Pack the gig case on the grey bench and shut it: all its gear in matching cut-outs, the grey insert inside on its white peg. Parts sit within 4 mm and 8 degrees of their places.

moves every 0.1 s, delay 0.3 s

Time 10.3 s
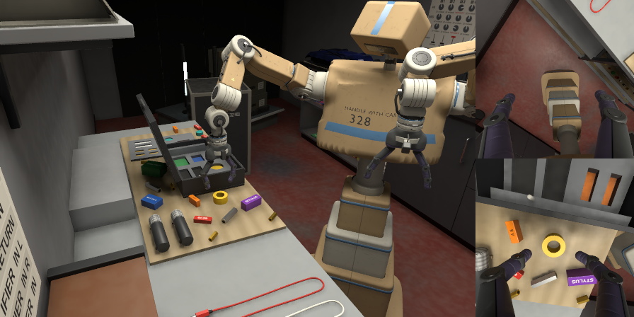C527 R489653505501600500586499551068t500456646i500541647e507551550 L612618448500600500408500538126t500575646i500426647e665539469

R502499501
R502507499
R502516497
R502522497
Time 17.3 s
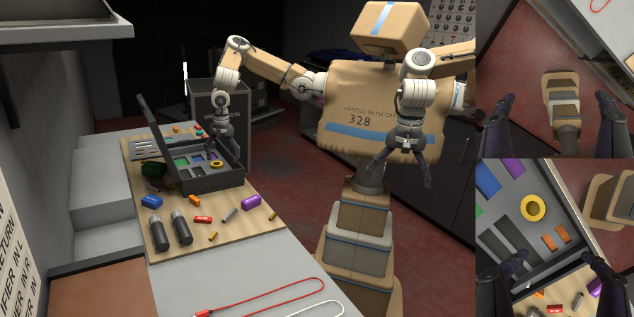C527 R493646534500600501599500486086t500448646i500551647e505553582 L612618448500600500408500538126t500575646i500426647e665539469

R533506449499468500500
R532509451498469499500
R528509457498474499500e508506456
R524508464498478499500e504512465
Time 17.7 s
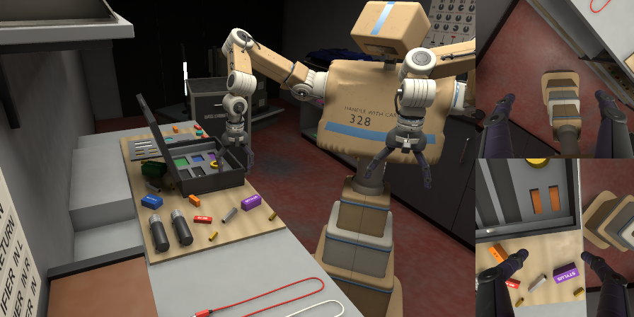C527 R506647513499600502595500532086t500448646i500551647e508546558 L612618448500600500408500538126t500575646i500426647e665539469

R517505475498484500500e503510476
R510502485499490500500
R506500493499495500500
R504499497
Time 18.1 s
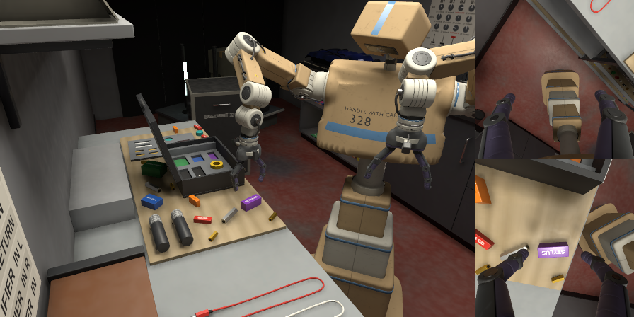C527 R516651497500600501580500560086t500448646i500551647e511549543 L612618448500600500408500538126t500575646i500426647e665539469

hold
hold
hold
R501507500
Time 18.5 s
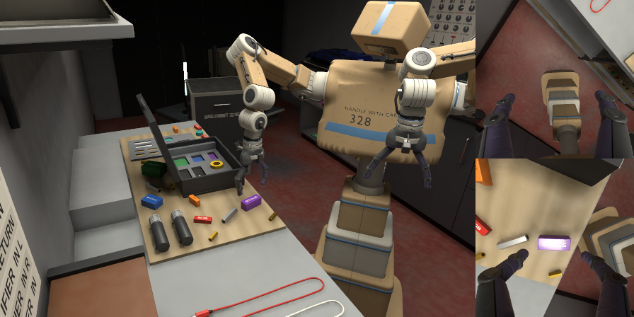C527 R517652495500600500577500564086t500448646i500551647e512549541 L612618448500600500408500538126t500575646i500426647e665539469

R500517500
R500524500
R501525501
R501518501499499500500
R502509501
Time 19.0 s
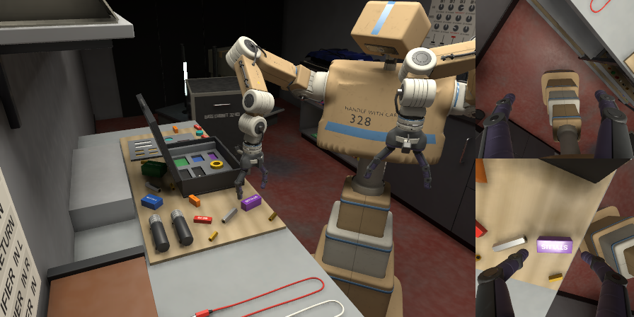C527 R517658495500600500577500564086t500448646i500551647e511553538 L612618448500600500408500538126t500575646i500426647e665539469

R502503501
hold
hold
hold
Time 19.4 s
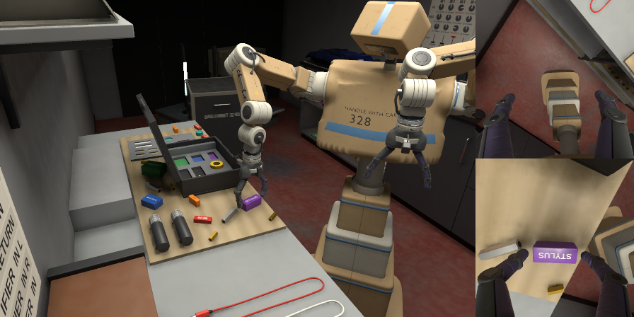C527 R517664495500600500576500565086t500448646i500551647e510556537 L612618448500600500408500538126t500575646i500426647e665539469

Rt500512500i500488500
Rt500506500i500494500
Ri500496500
Rt500505500i500495500
Rt500505500
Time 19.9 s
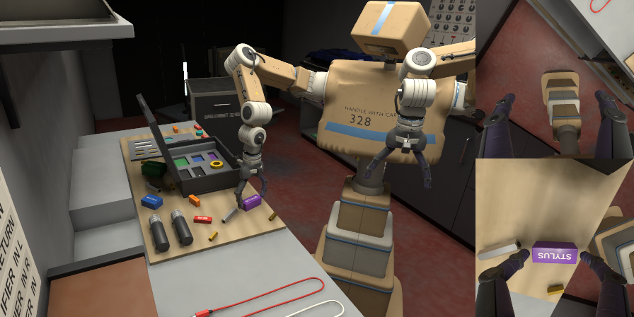C527 R517664495500600499576500565072t500456646i500545647e510556537 L612618448500600500408500538126t500575646i500426647e665539469

Rt500500499
Rt500501500i500492500
Rt500507499i500483498
Rt500516498i500476496
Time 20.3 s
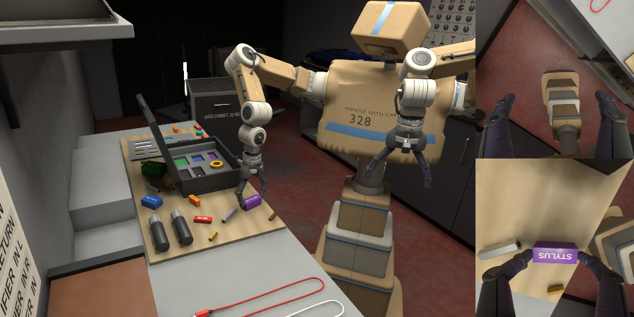C527 R517664495500600499576500565069t500457646i500543647e510556537 L612618448500600500408500538126t500575646i500426647e665539469

Rt500517498
R501493501t500519497i500476495
R501485501t500516498i500478496
R500478503500502500500t500515498i500479496
R497475509500506500500t500514499i500480497
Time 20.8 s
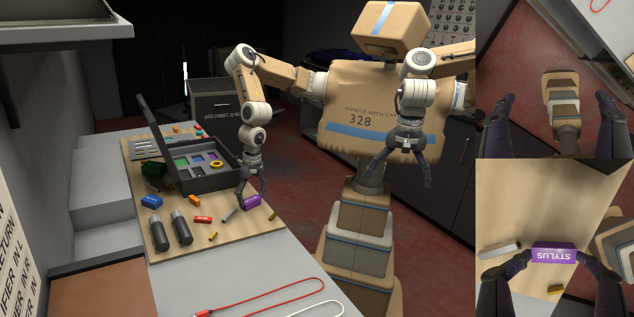C527 R517664495500600499576500565066t500457646i500540647e510556537 L612618448500600500408500538126t500575646i500426647e665539469

R495479512500508500500t500513499i500481497
R496486510500507500500i500482497
R498493506t500513499
hold
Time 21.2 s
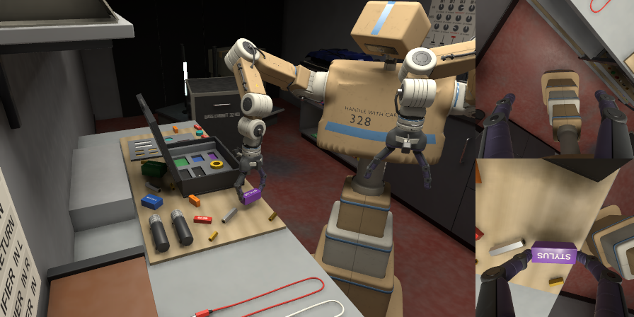C527 R516657496500600499579500562066t500457646i500540647e510552541 L612618448500600500408500538126t500575646i500426647e665539469

hold
hold
hold
R498493507500505500500
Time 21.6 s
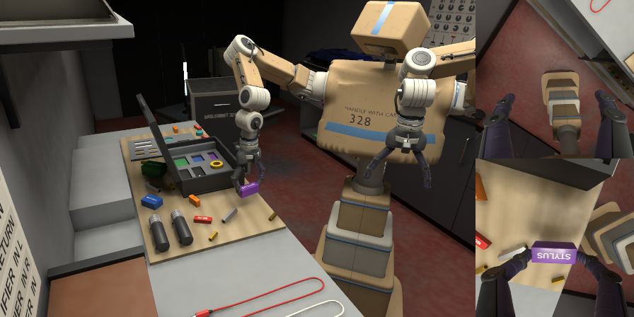C527 R514653499501600499582500557066t500457646i500540647e509550545 L612618448500600500408500538126t500575646i500426647e665539469

R494487515500511501500
R488479527500518501500
R483475537501524501500
R477475546501529500500
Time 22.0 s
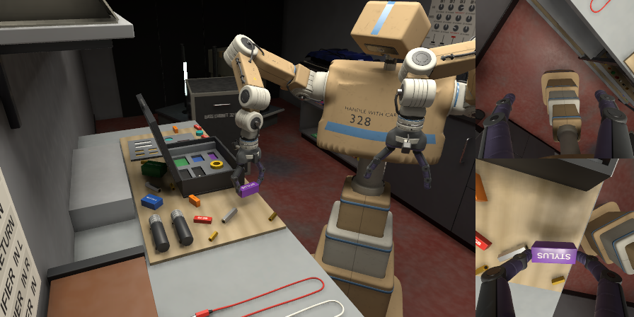C527 R514652501500600499585500553066t500457646i500540647e508550549 L612618448500600500408500538126t500575646i500426647e665539469

R475479551501532500500
R474486553501533500500e497508552
R474492556502534500500e505501547
R474498555502533500500e511495541
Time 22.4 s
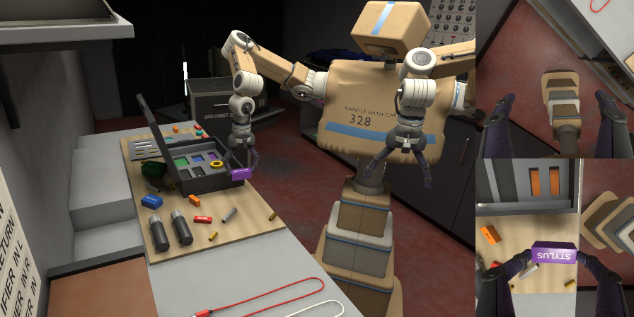C527 R507644514499600499597501525066t500457646i500540647e506549564 L612618448500600500408500538126t500575646i500426647e665539469

R474502556501533500500e514494538
R474504558501533501500e514497536
R476506558501532501500e514499532
R477507559501532501500
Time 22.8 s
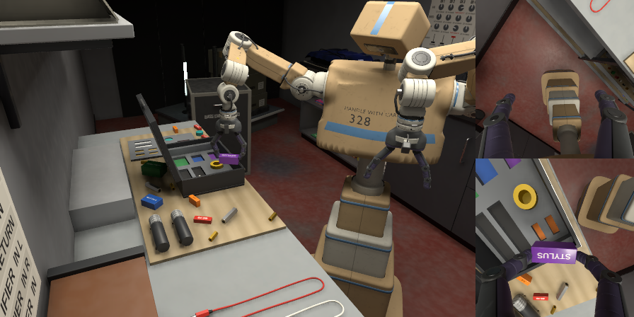C527 R494641538501600499596499473066t500457646i500540647e509550590 L612618448500600500408500538126t500575646i500426647e665539469

R479509559501531500500
R481510557501531500500
R484511553501529501500
R488512544501524501500
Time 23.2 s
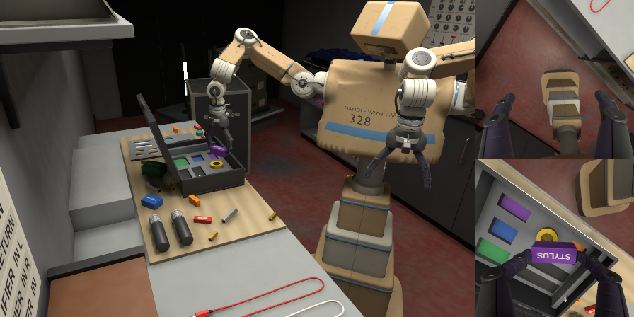C527 R485644559501600499578499437066t500457646i500540647e514550601 L612618448500600500408500538126t500575646i500426647e665539469

R492513532501517501500
R496512517501510501500
R500511506
R501506500
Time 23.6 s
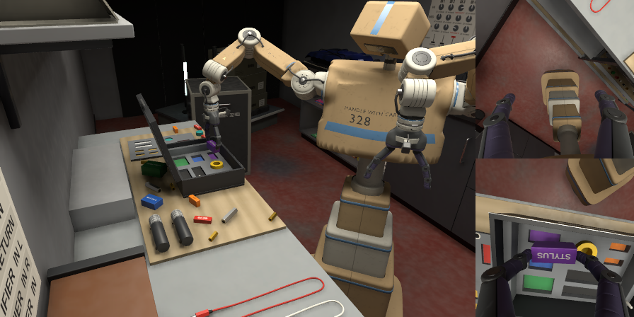C527 R478649581501600499546499411066t500457646i500540647e518551608 L612618448500600500408500538126t500575646i500426647e665539469

R502502500
hold
hold
hold
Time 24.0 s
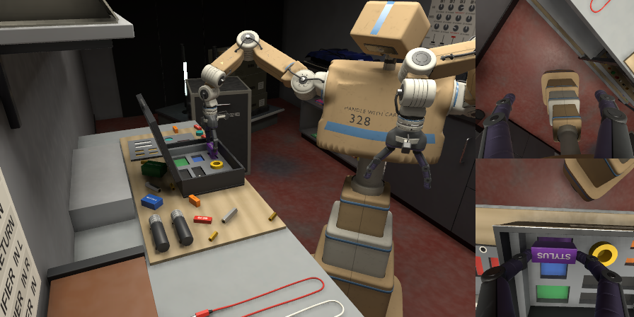C527 R477655585500600500538500408066t500457646i500540647e517554609 L612618448500600500408500538126t500575646i500426647e665539469

R502503500
R503507500499499500500
R503508500
R502507501
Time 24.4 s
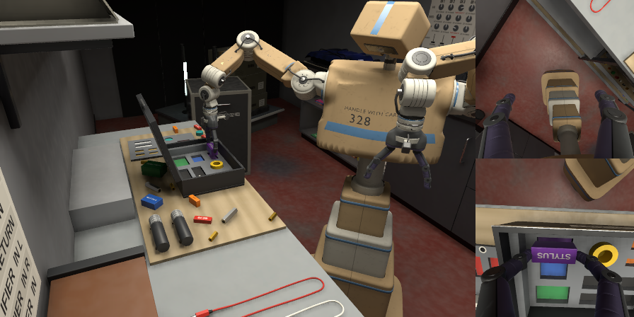C527 R477655585500600500538500408066t500457646i500540647e517554609 L612618448500600500408500538126t500575646i500426647e665539469

R501507501
R501508500
R501505500
R502502501
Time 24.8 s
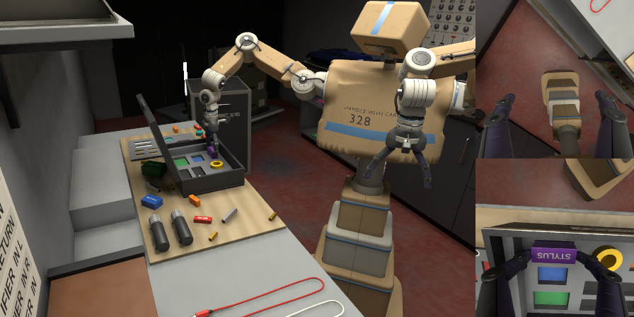C527 R477659585500600499539499408066t500457646i500540647e516556609 L612618448500600500408500538126t500575646i500426647e665539469

hold
hold
R501498500
hold
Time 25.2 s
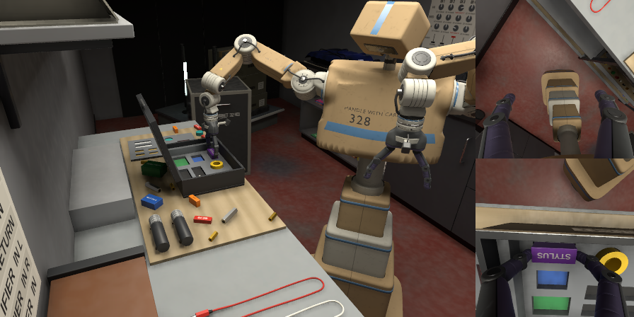C527 R477661585500600499539499408066t500457646i500540647e515557609 L612618448500600500408500538126t500575646i500426647e665539469

Rt500510499i500486498
Rt500503500i500495500
Rt500499500i500501500
Rt500497500i500503500
Rt500496500i500504500
hold
Rt500499500i500504500
hold
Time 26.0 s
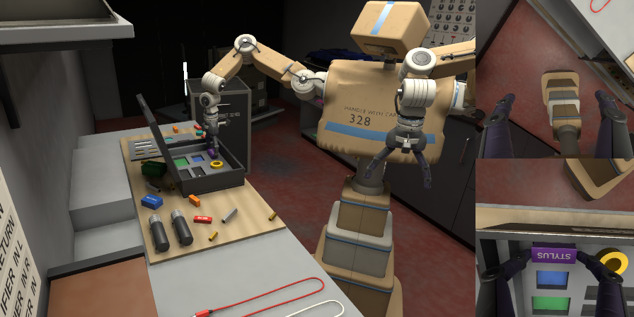C527 R477661585500600499539499408071t500455646i500542647e515557609 L612618448500600500408500538126t500575646i500426647e665539469

R501497501i500502500
R501490501
R501480500
R497466496499500502500
R492456491499500503500
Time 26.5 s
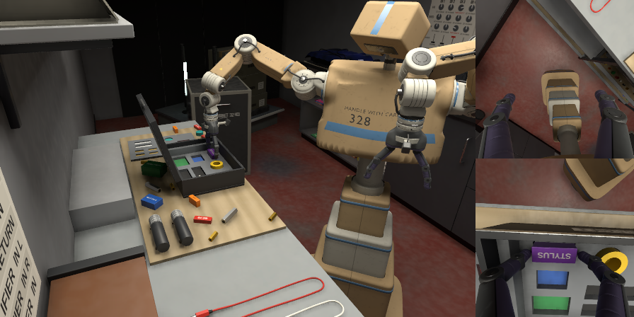C527 R477660585500600499539499408077t500453646i500546647e516557609 L612618448500600500408500538126t500575646i500426647e665539469

R484453485498500506500
R476453479496500508500
R470453475496500509500
R470455473496500509500
